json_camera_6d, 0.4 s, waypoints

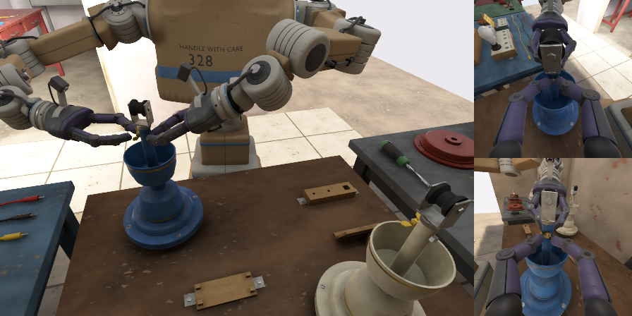R -214 -44 515, 97 23 -7, -19 56 -81, 12, tips 0 -25 146, 0 4 144. L -157 -45 513, -87 30 40, 16 -59 79, 5, tips 0 11 146, 0 -11 146. Base. Camera 1263, 1 -79 -61
{"right": {"position": [-0.214, -0.044, 0.515], "rotation": [0.149, -0.796, -0.586, -0.193, 0.558, -0.807], "gripper": 0.012, "thumb": [0.000, -0.025, 0.146], "index": [0.000, 0.004, 0.144]}, "left": {"position": [-0.157, -0.045, 0.513], "rotation": [-0.473, -0.746, -0.468, 0.156, -0.594, 0.789], "gripper": 0.005, "thumb": [0.000, 0.011, 0.146], "index": [0.000, -0.011, 0.146]}, "base": [0.000, 0.000, 0.000]}

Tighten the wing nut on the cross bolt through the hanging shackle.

{"right": {"position": [-0.221, -0.054, 0.515], "rotation": [0.239, -0.917, 0.319, 0.014, -0.326, -0.945], "gripper": 0.013, "thumb": [0.000, -0.025, 0.146], "index": [0.000, 0.004, 0.144]}, "left": {"position": [-0.157, -0.045, 0.513], "rotation": [-0.473, -0.747, -0.468, 0.156, -0.594, 0.789], "gripper": 0.000, "thumb": [0.000, 0.000, 0.142], "index": [0.000, 0.008, 0.137]}, "base": [0.000, 0.000, 0.000]}
